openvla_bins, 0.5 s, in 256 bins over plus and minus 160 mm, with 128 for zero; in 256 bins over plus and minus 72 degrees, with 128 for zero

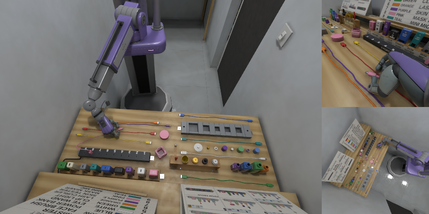R -258 142 972, 48 35 80, 30 79 -53, 7, tips 17 29 104, 18 66 105, 6 37 87, -8 31 78, -18 32 70. Base. Camera 891, -2 -55 -83

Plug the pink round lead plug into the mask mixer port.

128 132 135 128 128 128 16 128 129 128 128 128 128 128 128 128 128 128 128 128 128 128 128 128 128
